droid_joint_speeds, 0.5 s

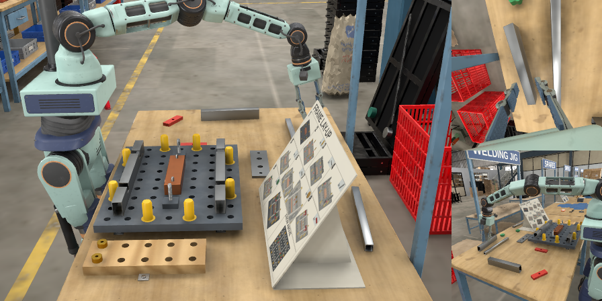R joints -26 80 -42 40 47 57 80, 769 160 899, 24 3 -97, -96 -13 -24, 45. Torso joints 451. Base. Camera 465 -1492 1523, 0 91 -42, 100 -1 -2

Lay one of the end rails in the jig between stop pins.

[0.07, 0.08, 0.01, -0.12, 0.00, 0.01, 0.00, 0.68, 0.000, 0.000, 0.000, 0.000]
